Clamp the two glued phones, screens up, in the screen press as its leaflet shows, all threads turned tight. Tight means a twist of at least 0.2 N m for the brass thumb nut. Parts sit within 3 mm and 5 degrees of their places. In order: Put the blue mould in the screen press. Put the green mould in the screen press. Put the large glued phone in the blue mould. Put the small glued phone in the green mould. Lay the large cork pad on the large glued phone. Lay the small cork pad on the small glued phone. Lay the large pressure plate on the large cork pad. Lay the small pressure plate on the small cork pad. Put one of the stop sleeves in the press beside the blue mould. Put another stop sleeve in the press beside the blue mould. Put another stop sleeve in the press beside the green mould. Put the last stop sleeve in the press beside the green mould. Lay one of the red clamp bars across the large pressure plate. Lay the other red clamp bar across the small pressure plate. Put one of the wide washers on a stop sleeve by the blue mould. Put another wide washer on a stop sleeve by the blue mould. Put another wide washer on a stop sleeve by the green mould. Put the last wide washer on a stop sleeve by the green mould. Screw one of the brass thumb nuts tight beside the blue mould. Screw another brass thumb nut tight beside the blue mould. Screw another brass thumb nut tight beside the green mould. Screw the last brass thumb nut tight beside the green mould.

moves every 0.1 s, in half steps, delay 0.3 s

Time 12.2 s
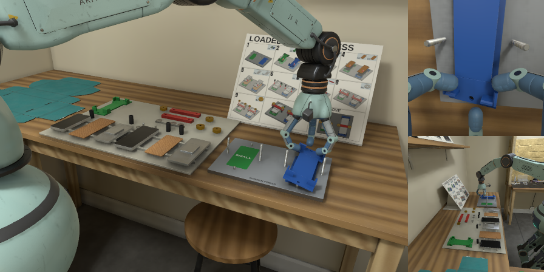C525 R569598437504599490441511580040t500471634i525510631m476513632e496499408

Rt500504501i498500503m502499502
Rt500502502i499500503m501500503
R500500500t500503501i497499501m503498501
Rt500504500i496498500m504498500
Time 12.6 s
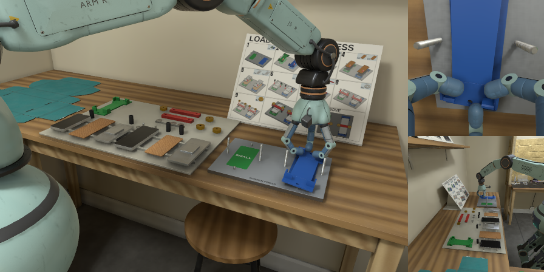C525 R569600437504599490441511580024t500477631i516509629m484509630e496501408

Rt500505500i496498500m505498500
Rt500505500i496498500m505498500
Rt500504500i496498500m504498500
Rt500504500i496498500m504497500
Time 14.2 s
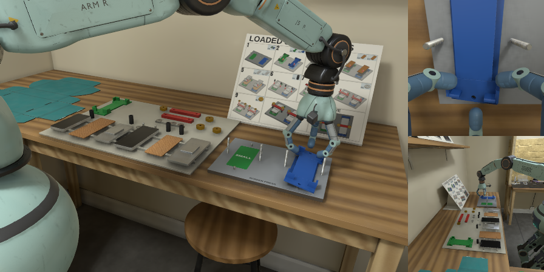C525 R570596436495600497442500582055t500465638i531518639m469518639e499504405

hold
Rt500498500
hold
R499512502501500503500
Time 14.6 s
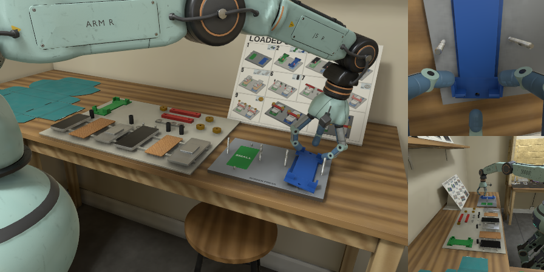C525 R571595435484598507445485582058t500464639i532519640m467518639e503514400

R497526505503498507500
R495534507
R495532504
R496518502
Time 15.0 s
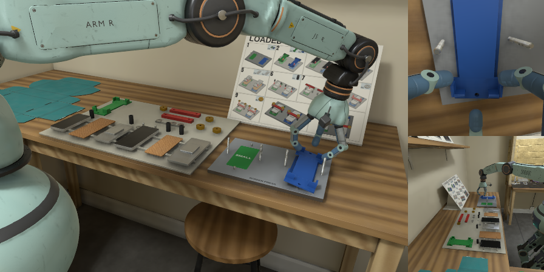C525 R571596435483598507445484582060t500462639i532519640m467518639e503515400

Rt500501500i496498495m504498495
Rt500505496i496498494m504498494
Rt500505495m504498494
Ri497498497m504498497
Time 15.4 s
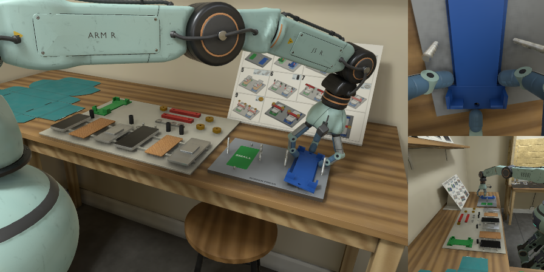C525 R570601436481598508445483581059t500463638i532519640m467518639e503522400

R498504499502500501500t500501501i499499500m502499500
R498502499t500501504i495497499m504498500
Rm505498500
R499500502498500496500t500502502
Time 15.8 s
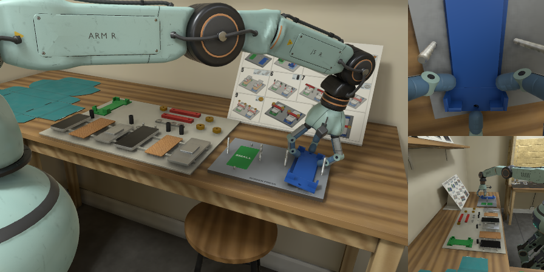C525 R570602436481598508445483581051t500466634i529517634m471516633e503522400

R499498502496500492500
R499496502494500491500m503498499
R496494502495500489500t500503499
R498492503495500487500t500504499i496496499m503498499
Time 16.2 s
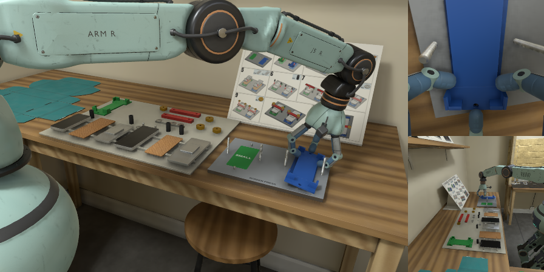C525 R570601436482598508444483581050t500466637i528517635m472516634e503519400

R497492505492500487500t500507496i494495496m505497496
R497492505492500487500t500507495i493494495m506497496
R498492503494500488500t500508495
R499494502496500492500
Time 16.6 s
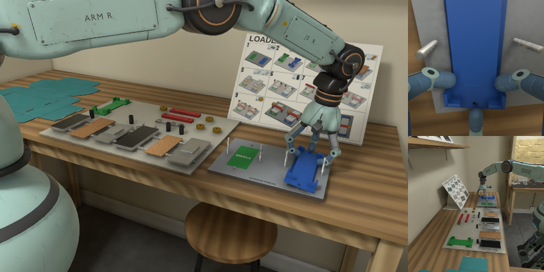C525 R570600437490599504443491582049t500465638i528517635m473515634e501508403

hold
Ri492493495m504498498
hold
hold
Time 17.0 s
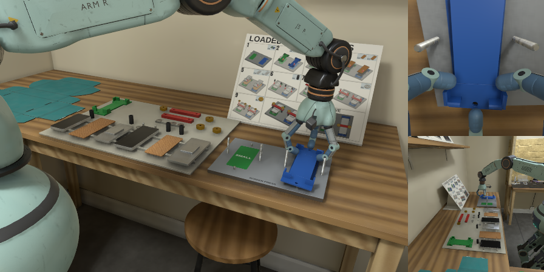C525 R570599437498600499443500582049t500466636i529517634m474515632e498502405

R499500502498500499500
R498502503495498497500
R498502503493498495500
R499502504492498497500
R501502503492498497500
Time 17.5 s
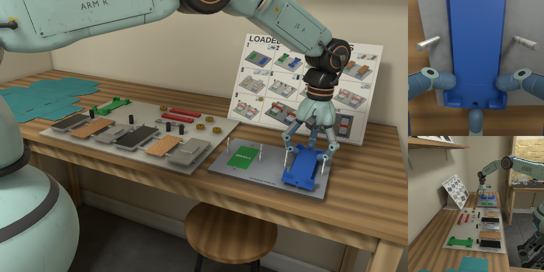C525 R570599437499600499443500582049t500466636i529517634m474515632e498502405

R499504504493500495500i492492495m504499499
R501502503495500497500
hold
hold
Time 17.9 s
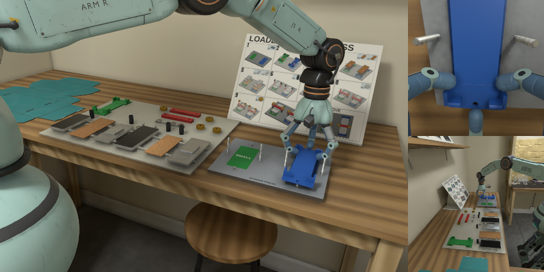C525 R570600438501600493442506581049t500466636i529517634m474515632e497502407

hold
R500504500
R498510499
R500514500
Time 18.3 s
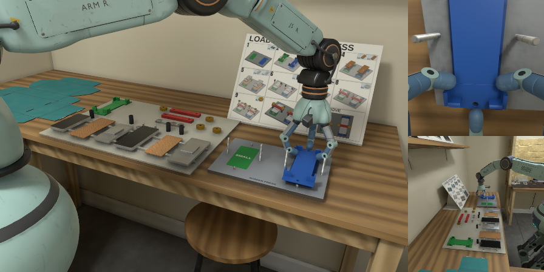C525 R570600438503600491442509581049t500466636i529517634m475515632e497503408

R500514500t500508496i492491495m503499500
hold
hold
hold
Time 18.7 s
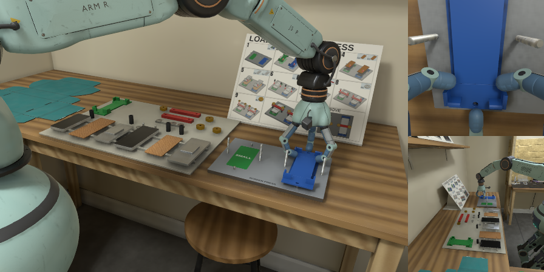C525 R570602438503600491442509581049t500466636i529517634m475515632e497504408

Rt500504499i496495498m501499500
Rt500501500i499500500m500500499
Rt500497503i502501503m498501500
Rt500495505i504502505m496503502
Rt500495505i504502505m493504506
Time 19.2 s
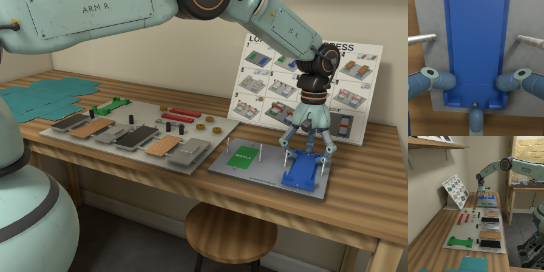C525 R570603438503600491442509581049t500466636i529517634m475515633e497504408

R500502500t500498502i504502504
Ri504503504
Ri505503504
Ri506503504m497502503
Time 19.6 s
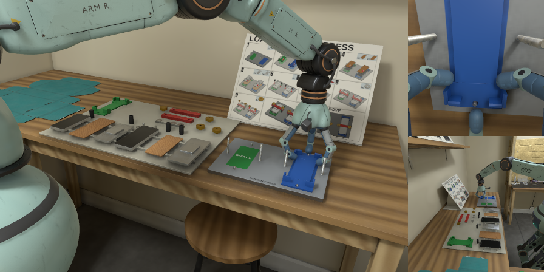C525 R570603438503600491442509581055t500461641i530517637m471517635e497504408

Ri507504504m496502503
R500492500t500499500
R500466500i508505503
R499438502500496500500i504502500m497501501
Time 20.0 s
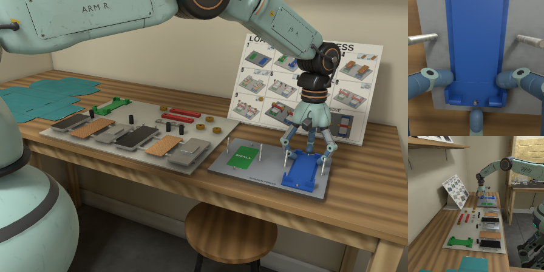C525 R570602438503600492442509581057t500461641i530518639m470518638e497504408

R494422501500492500500t500501500i498499498m500500499
R483430510500484500500t500501499
R463454525502474501500i497498498
R440478541502468501500
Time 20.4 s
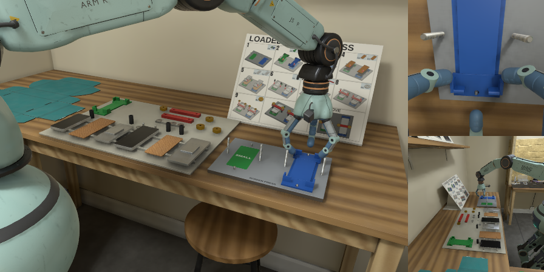C525 R570595438503600492441508580065t500461641i537522642m466520640e496499408

R422492553500466500500
R412498560500466500500
R411500562501468503500
R412498560501468503500
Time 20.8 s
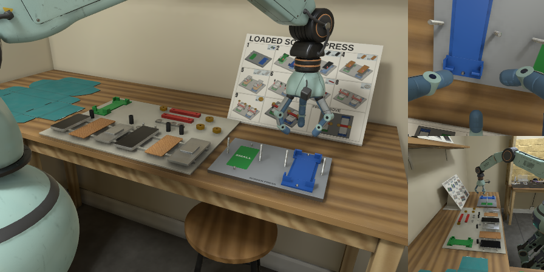C525 R562584443504600493428508569061t500462640i534520640m467519639e490486410

R411500558502466501500
R410500559502466501500
R411500562501468503500
R412500560501468503500
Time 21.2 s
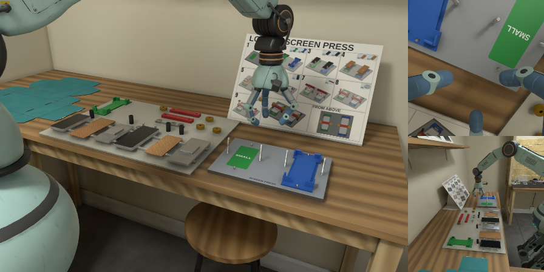C525 R543584457505600495413507548061t500462640i533519639m467519639e480477416

R410500559501466503500
R409500561501466503500
R412500560501466503500
R412500560501466503500
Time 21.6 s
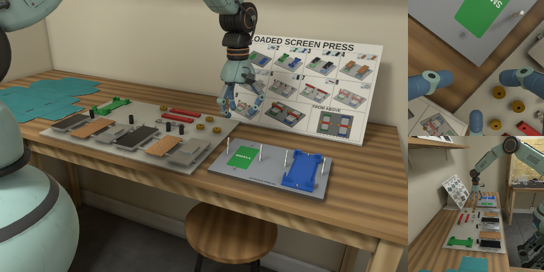C525 R524584470506600496403506525061t500462640i533519639m467519639e470472422

R412500560502468501500
R409500561502466501500
R409500561501466503500
R412500560501468503500
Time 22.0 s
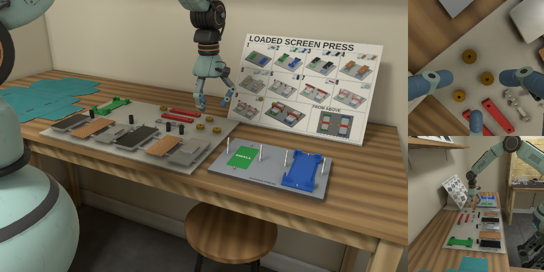C525 R505584483505600498400505500061t500462640i533519639m467519639e460470428

R412500560501468503500
R413500559501466503500
R410500559501466503500
R412502560501468503500
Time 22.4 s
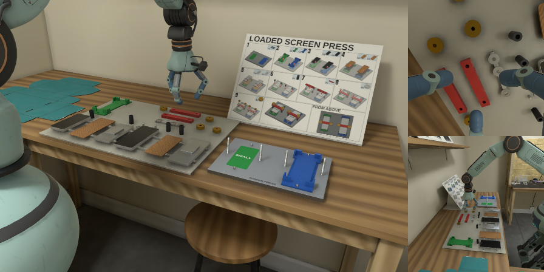C525 R485584497504600499403504475061t500462640i533519639m467519639e451471434

R412502560501468503500
R410506559501466503500
R410512559502466501500
R412518560502466501500
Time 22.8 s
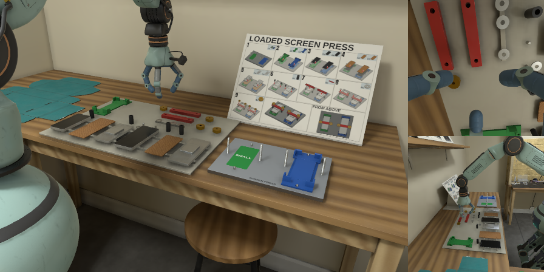C525 R466584510503600500413503452061t500462640i533519639m467519639e442475440

R413524559499466502500
R418528555499466502500
R422530553501466503500
R433526544501466503500
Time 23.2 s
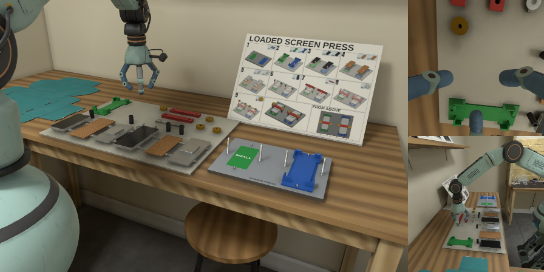C525 R447586523502600501428502431061t500462640i533519639m467519639e433483447

R450522533502466501500
R468514522500474500500
hold
hold
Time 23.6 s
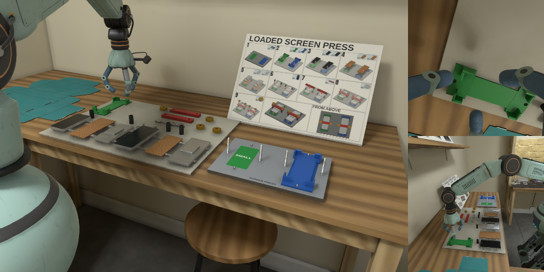C525 R430592535500600500448500415061t500462640i533519639m467519639e425498454

R500500500502500501500
R500500500
hold
R502514501
